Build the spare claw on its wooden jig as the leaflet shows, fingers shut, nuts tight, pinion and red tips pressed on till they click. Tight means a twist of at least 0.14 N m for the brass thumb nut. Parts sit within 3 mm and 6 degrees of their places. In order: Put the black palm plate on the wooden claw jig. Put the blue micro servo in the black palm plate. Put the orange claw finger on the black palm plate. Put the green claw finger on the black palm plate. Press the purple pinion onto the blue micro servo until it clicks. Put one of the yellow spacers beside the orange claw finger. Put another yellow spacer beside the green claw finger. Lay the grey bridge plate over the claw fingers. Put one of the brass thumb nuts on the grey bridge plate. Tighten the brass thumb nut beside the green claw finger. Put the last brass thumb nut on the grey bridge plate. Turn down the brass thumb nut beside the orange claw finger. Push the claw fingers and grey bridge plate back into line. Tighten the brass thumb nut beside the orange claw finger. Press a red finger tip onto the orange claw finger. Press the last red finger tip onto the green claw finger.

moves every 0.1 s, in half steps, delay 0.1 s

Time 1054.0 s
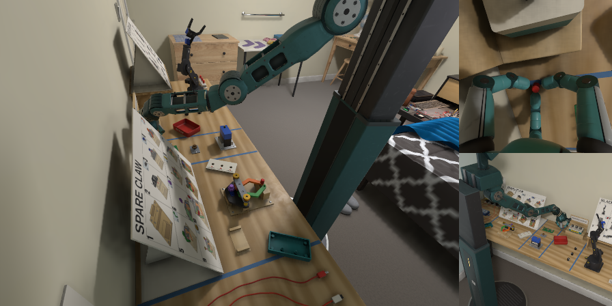C540 R420640429487598515592518465021t500481636i517510637m484509637e508568412

Rt500504500i496497500m505497500
Rt500504500i495497500m505497500
Rt500504500
Rt500499500i499500499m501500499
Rt500502497i495497495m506497495
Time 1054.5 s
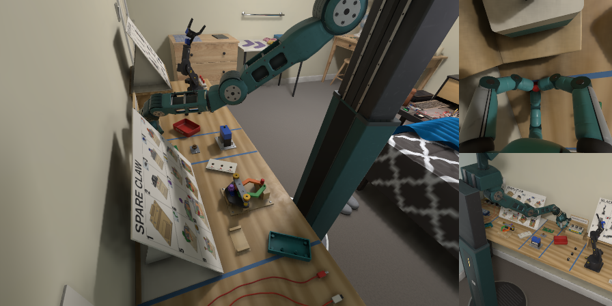C540 R421640429487598515592518465010t500487637i512507637m489506638e508568412

Rt500506494i490494491m511494491
Rt500510493i487492490m513492489
hold
Rt500507496
Rt500506497i489494492m511494491
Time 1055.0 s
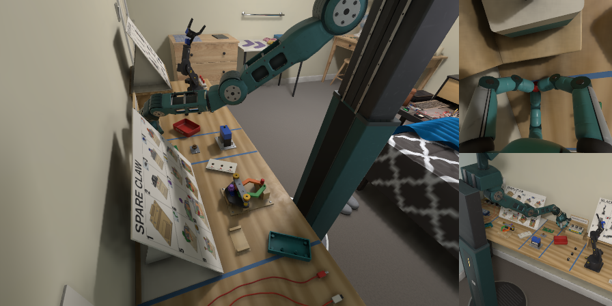C540 R421640429487598515592518465008t500488634i511506636m490506636e508568412

Rt500504498i491495494m509495493
hold
R500498500
R500494500
R500488500
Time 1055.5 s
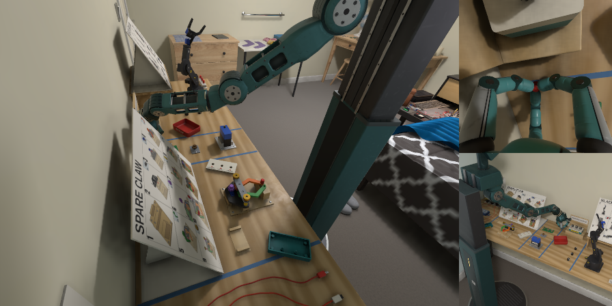C540 R421640429487598515592518465008t500488635i511507636m490506636e508568412

R500482500
R500476500501500502500
R503466497500506509500
R512456492497514517500
R525450487492526530500i490494493m510494492
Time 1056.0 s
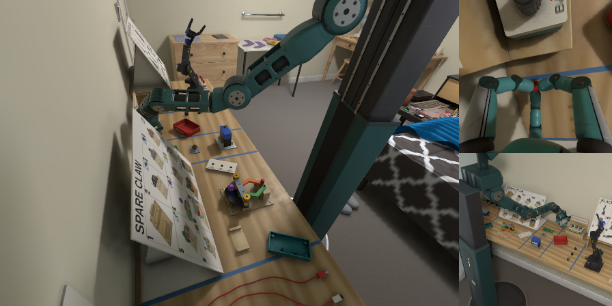C540 R421633428483597515590522462008t500488635i511507636m490506636e511571411

R535444480487534543500t500506497i489494492m511494491
R544446476480540548500i488493490m512493489
R548452474474544549500t500507496i487493490m513493489
R551462472469546547500
R555472471464546542500
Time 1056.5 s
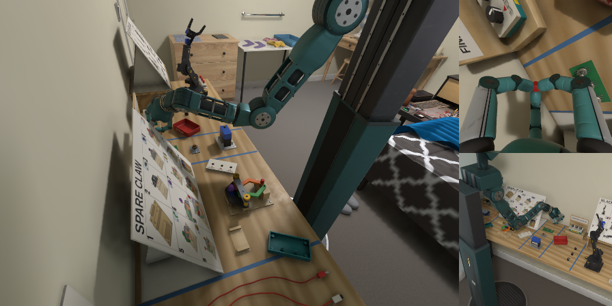C540 R432618421446584510552542426008t500488635i511506636m490506636e537590407

R558484467457546537500
R563494465449546534500
R567500463445546529500
R570500460441544525500
R571500457438542517500
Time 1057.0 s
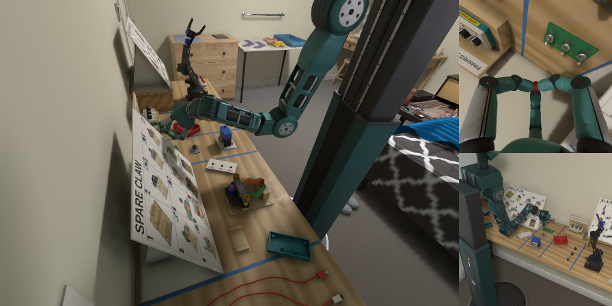C540 R447615413427569503510515402008t500488635i511506636m490506636e552595406

R570502455434542510500
R571502453433540506500
R572502450431538503500
R574500449430536501500
R573500447429534499500
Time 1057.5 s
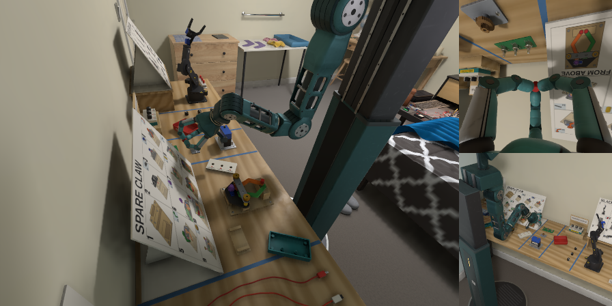C540 R466615400420560492474455415008t500488635i511506636m490506636e565597408

R572500446429534493500
R572500446427532489500
R570502446430530486500
R569502449429530479500
R569502449431530474500
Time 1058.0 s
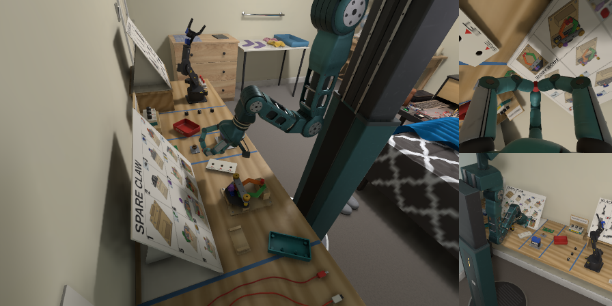C540 R488614384421557478448418477008t500488635i511506636m490506636e580597413

R567506450433530469500
R564508451437530463500
R563508456442530458500
R562506459447532451500
R561506461454534446500
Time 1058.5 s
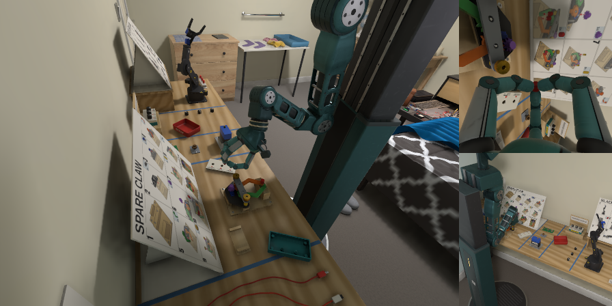C540 R506616371434567466425445536008t500488635i511506636m490506636e588596415

R559508465464536444500t500506497i487493489m513492488
R554506469474536442500
R552504474483536444500
R549504478491536447500
R546506481499538450500
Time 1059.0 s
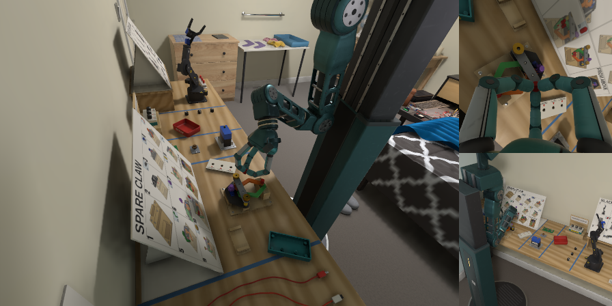C540 R520618364459585467427491568008t500488635i511506636m490506636e587596415

R545510484505540452500
R545516488512540453500
R544522491519540454500
R537524494520536462500
R525524497519528474500
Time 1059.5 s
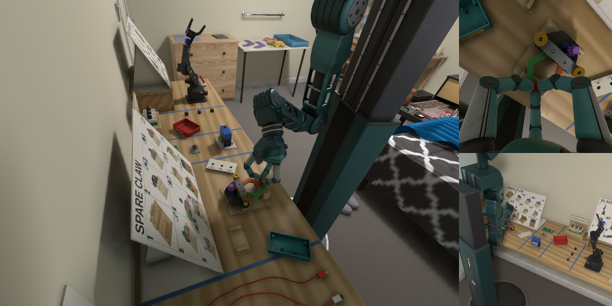C540 R533622361490599487458508590008t500488635i511506636m490506636e582596416

R513516501511516486500
R507506501504506494500
hold
hold
hold
hold
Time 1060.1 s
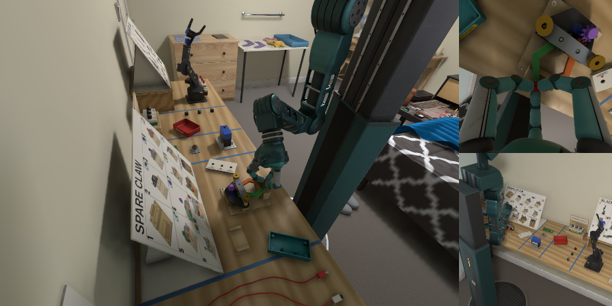C540 R536625361499600494468505594008t500488635i511506636m490506636e580597416

R499500503
R499504503
R500508500
R500510500
R500512500
R501512502
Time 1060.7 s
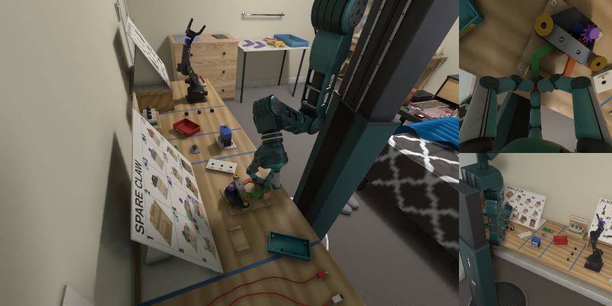C540 R536626361499600494468505594008t500488635i511506636m490506636e581597416

R500512500
R500514500
R500516500
R500518500
R500520500
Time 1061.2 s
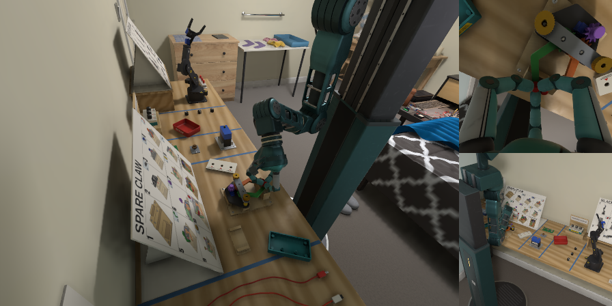C540 R536629362498600494468505594008t500488635i511507635m490506635e582596417

hold
hold
R499508503
R498504505
R498504505
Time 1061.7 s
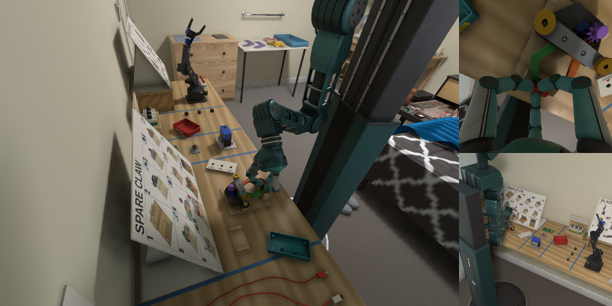C540 R536629362498600494467505594008t500488635i511507635m490506635e582596417

R498504505
R498504505
hold
hold
hold
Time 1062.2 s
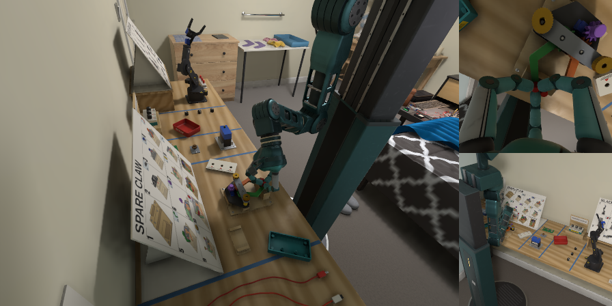C540 R536629362498600494467505594008t500488635i511507635m490506635e582596417

R500500500500500500500
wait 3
Rt500504498i492495495m508495494
R498502501t500501500i498499499m502499499
R499502503t500499500i501500500m499500500
Rt500498500i501501500m499501500
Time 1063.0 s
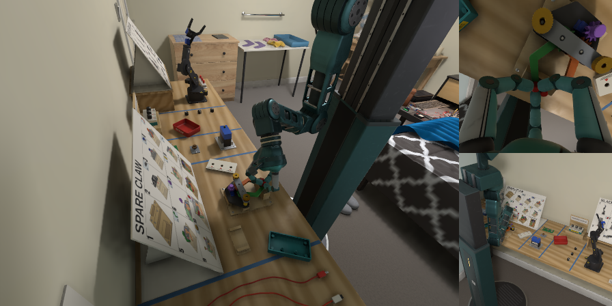C540 R536629362498600494467505594008t500487635i511507635m490506635e583596417

Rt500498500i502501500m498501500
Rt500497500i502501500m498501500
R500502500t500492501i507504500m492504500
Ri506503501m493504501
Rt500495501
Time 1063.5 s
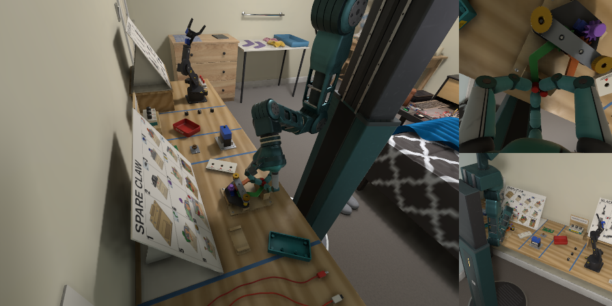C540 R536630363498600494467505594016t500483635i514508635m487508635e583596417

hold
hold
R500498500
R500490500
R500474500
R495458498495498504500
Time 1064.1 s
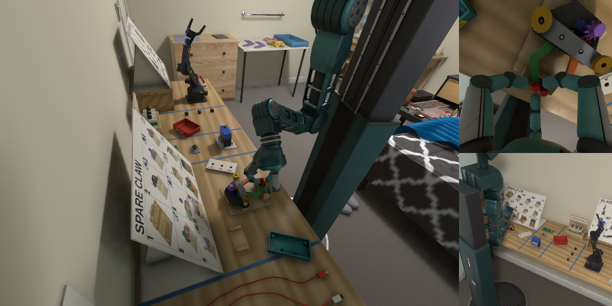C540 R536628363498600494467505594027t500478636i519511636m481511636e582596416

R484452494482496515500
R467454484471490524500
R440458470472484530500
R417464458478482534500
R411470453480484538500
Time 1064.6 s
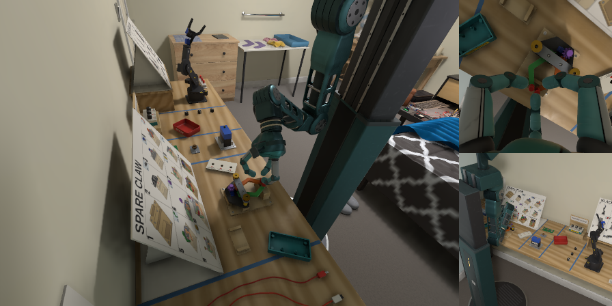C540 R528617359484596477459515590027t500478636i519511636m481511636e581597415

R419478457481488540500
R448484473481492535500
R477490488484496527500
R495494498491498515500
R500498500496500506500
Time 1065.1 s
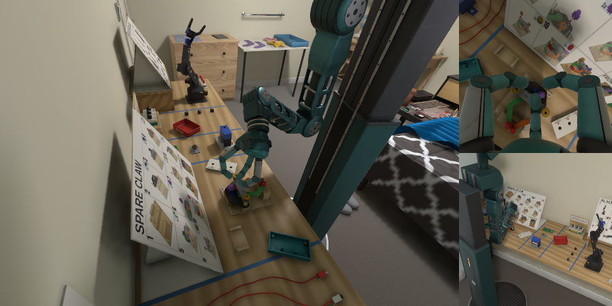C540 R510611349458580458445514582027t500478636i519511636m481511636e578597413

hold
hold
hold
hold
hold
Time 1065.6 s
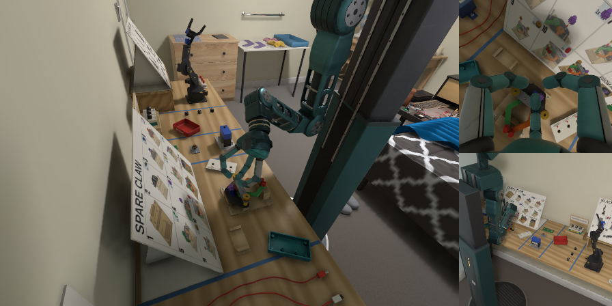C540 R510611349457579457445514582027t500478636i519511636m481511636e579597413

hold
hold
hold
hold
hold
